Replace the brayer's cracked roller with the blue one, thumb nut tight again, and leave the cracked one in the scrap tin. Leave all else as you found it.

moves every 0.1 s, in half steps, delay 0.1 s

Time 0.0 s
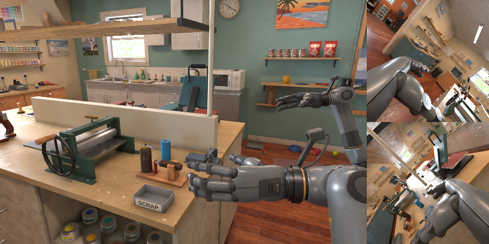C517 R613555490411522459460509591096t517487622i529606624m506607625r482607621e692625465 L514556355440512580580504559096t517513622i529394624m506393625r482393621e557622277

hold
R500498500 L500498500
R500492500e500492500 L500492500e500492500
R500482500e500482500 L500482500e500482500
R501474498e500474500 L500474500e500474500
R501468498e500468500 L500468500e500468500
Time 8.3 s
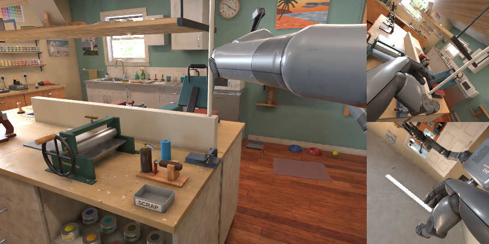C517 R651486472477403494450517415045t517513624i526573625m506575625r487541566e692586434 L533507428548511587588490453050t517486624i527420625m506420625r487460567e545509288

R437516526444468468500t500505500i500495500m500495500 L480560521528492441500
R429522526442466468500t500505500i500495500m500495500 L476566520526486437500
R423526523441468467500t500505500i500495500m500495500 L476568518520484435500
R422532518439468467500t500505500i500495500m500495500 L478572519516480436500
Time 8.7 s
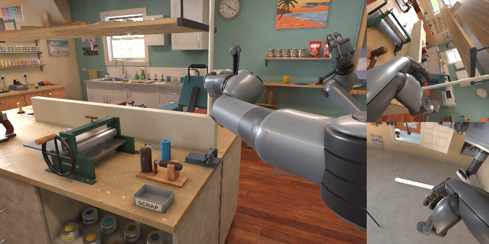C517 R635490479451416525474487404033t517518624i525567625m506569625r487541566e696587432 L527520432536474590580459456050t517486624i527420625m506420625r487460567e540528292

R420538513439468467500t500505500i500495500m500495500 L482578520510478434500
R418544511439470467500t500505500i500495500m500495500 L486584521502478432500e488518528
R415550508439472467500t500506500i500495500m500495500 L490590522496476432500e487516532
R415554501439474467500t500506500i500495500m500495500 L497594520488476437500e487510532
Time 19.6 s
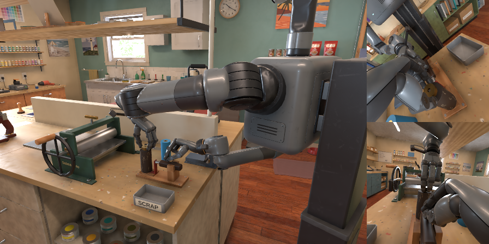C517 R481606465427567487442450564000t516544622i524552625m506552624r486543558e615593478 L454597477499600500409499541025t517474623i525432624m506433624r487460566e464534411

L498502501501494498500t507454476i498523491m500521489r500500497
Rr500500499 L500500500500484500500t508454475i498525490m500523489r500500497e494496490
Rt503510496i499492497m500493497r500501499 L501500498500472500500i498526490r500500497
Rt501501499i500497499m500497499r500501498 L500502500500456500500t509454475m500522490r500500497
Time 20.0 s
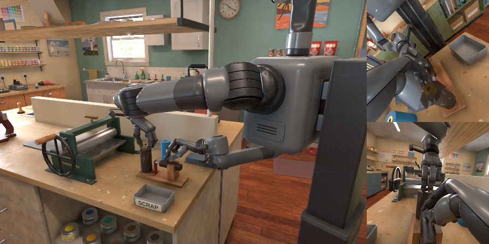C517 R481606465427567487442450564000t516544622i524552625m506552624r486543556e615593478 L454597477499600500405499531021t513472622i525433624m506435623r487460562e463534409

Rt501499500i500498500m500498500r500501500 L500502500501446498500t511454475r500500497
Ri500498499r500499502 L500502500500442500500e485494448
Rr500498504 L502502501500454500500t516456477i498523491m500521490r500499497
R498518501499500498500i500495498m500495499r500498504 L499502502501476498500t517458479i498520492m500521490
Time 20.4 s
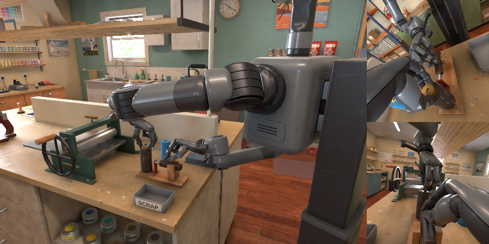C517 R481606465427568487442450564000t516542623i524552625m506552624r487542558e615593478 L454597476499600500400499494021t508472622i525435624m506434624r487460559e460533399

Rt501504498i499494498m500494499r500499503 L499502504t518460481i498518493m500519491
Rr500500502 Lt517462483i499517494m500518492r500499499
Rr500500502 Lt516463484i499516494m500517493
Rt501505499i500494499 L499502502500490500500t513464485m500516494r500499499
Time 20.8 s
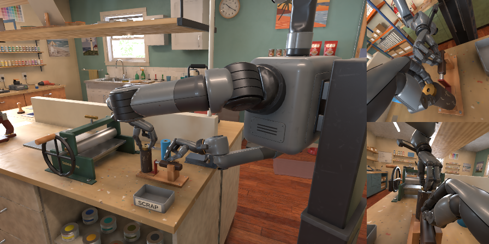C517 R481606465427567487442450564000t516541622i524551625m506551624r487541561e615593478 L454597476500600500400500491022t515473623i525434624m506435623r487458557e460533399

L499502502500470500500m500514494r500499499
Rt502506499 L500502500500468500500t508463484i498518494m500514494
R499520502 L501502498500482500500t505461482i498519493
Lt504459480i498521492m500515493
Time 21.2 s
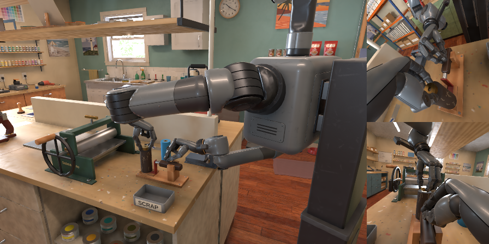C517 R481606465427567487442450564000t516541623i524551625m506551624r487541562e615593478 L454596477499600500404500473021t521473623i525433624m506437623r486457556e459533394

Rt501503499i500495498m500496499 Lt504458479i498522492
Rt501502499i500496498r500500499 Lt504457478m500516492
Ri500496499 L502502499500478500500t504460481i498521492m500514493
Rt501505499i500495499m500495499 L502504499500438500500t503463483i498519493m500513494e493488442
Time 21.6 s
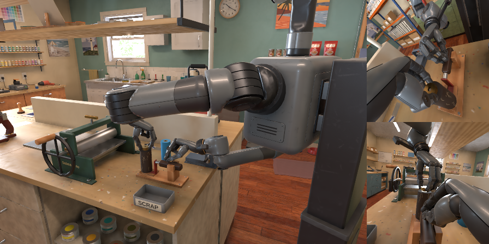C517 R481606465427567487442450564000t516541623i524551625m506551624r487541561e615593478 L454597477499600500406499466021t520473623i525433624m506437623r486457556e459533392

Rr500500501 L502502499500410500500t503464485i498518494m500512495
Rt502506499i500494498 L503504497500400500500t503465486m500511496
L502504499500404500500t503466487i499517495e503460422
L504504501501416498500t504467487i499516495
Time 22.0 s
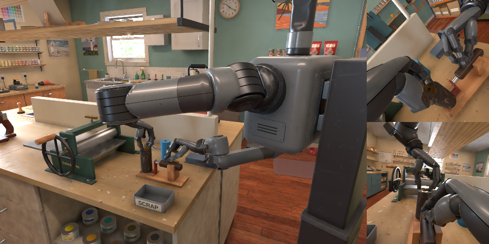C517 R481606465427567487442450564000t516541623i524551625m506551625r487541562e616593478 L454596476499600499449499414022t518473623i525433624m506436624r486457556e459527375

L504504501501424498500t505468487
L504504501500428500500m500512495
L506504502500430500500e508526469
Re499496504 L505504504500430500500t505469488e512562472
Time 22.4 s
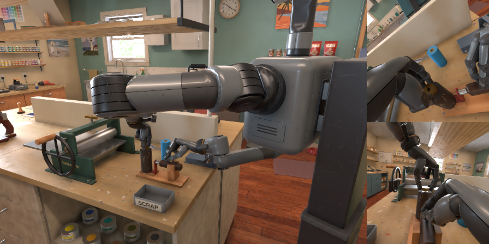C517 R481606465427567487442450564000t516541623i524550625m506551625r487541562e616594478 L454596476500600500502500400022t517473623i525433624m506435624r486457556e461525367

L503504503500418500500i499515495e513576483
L503504503500406500500
L503502503500398500500
L501502504499396502500
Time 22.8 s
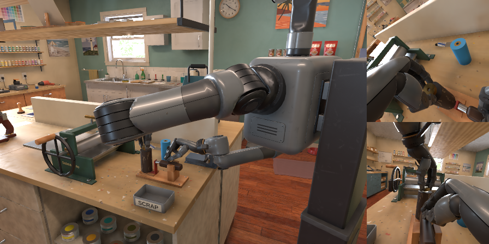C517 R481606465427567487442450564000t516541623i524550625m506551625r487541562e615593479 L454597477501600500563500423022t516472623i525433624m506434624r486457556e463540367

L501502504499396502500
L499502504498398501500t505474491i499514496m500511496e508550585
L499502504498398501500t502489497i499506498m500505498e509536596
L497500503498400501500t499500500i500499500m500499500
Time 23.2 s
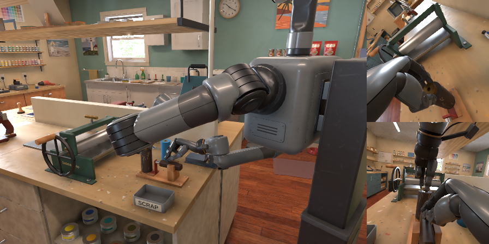C517 R481606465427567487442450564000t516541623i524550625m506551625r487541562e615593479 L454597477500600501599500488023t517473623i525432624m506434624r486457556e464550383

L499500504498432499500t500501500
L499502504498472499500t500501500i500498500m500498500
Lt501502500i500498500m500498500
Lt500505500i500496500m500496500r500500501
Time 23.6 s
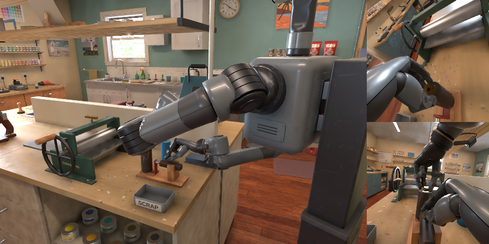C517 R481606465427567487442450564000t516541623i524550625m506551625r487541562e615593479 L455597477500600501598500519028t517474623i526430624m506431624r486457556e466554392

Lt500507500i501492500m500493500r500501505
Li501494500m500494500r500503506
Li500498500r500502507
L496502501500532500500i500502500m500500501r500501505
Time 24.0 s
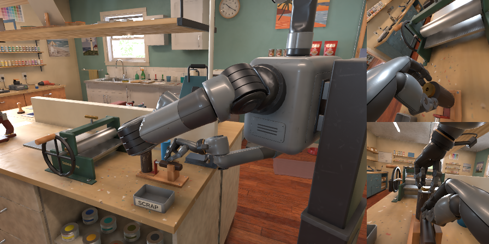C517 R481606465427567487442450564000t516541623i524550625m506551625r487541562e615593479 L455597477500600500598500519041t516481623i526423624m506424624r487460562e466554392

L496502499500578500500m500501500r500500504e479462432
L497502497500604500500m500502500
L499502498501612498500
L499502498501614498500r500500501e491436411
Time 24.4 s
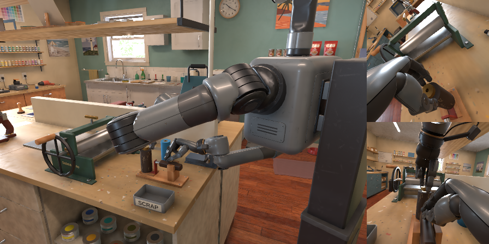C517 R481606465427567487442450564000t516541624i524550625m506551625r487541562e615593479 L455597477500600499588500453040t516481623i526425624m506425625r487460566e463545375

L498502499502612499500
L498502499502604499500
L496502499501596498500e494434478
L494502500501588498500
